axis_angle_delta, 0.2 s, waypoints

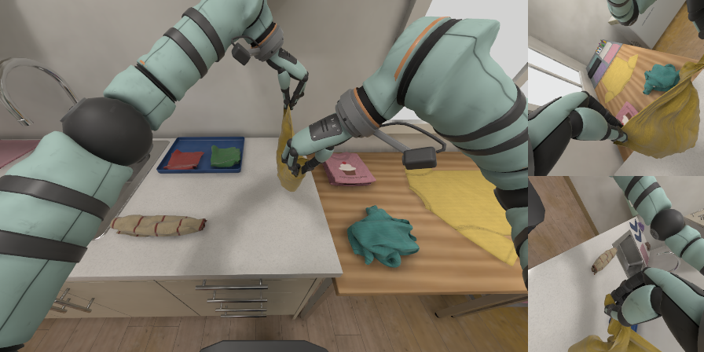R 400 -71 1152, 30 0 -95, 0 100 0, 0, tips 14 38 103, 18 46 104, 4 46 104. L 573 -60 1204, 16 0 -99, 1 100 0, 0, tips 10 -36 105, 14 -44 106, 2 -40 106. Base. Head 0 35. Camera 154 -1 1365, 73 0 -68, 0 -100 0

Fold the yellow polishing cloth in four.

right position: 2.1 0.2 -1.3; rotation: 0.00 -1.00 -0.07 7.5; thumb: 0.1 1.0 -0.4; index: -0.1 -0.9 -0.3; middle: 0.0 -0.2 -0.1
left position: 0.7 1.0 1.8; rotation: 0.01 -1.00 0.00 5.4; thumb: 0.4 -2.0 -0.7; index: 0.3 1.2 -0.5; middle: 0.1 0.6 -0.3
base: 0.0 0.0 0.0
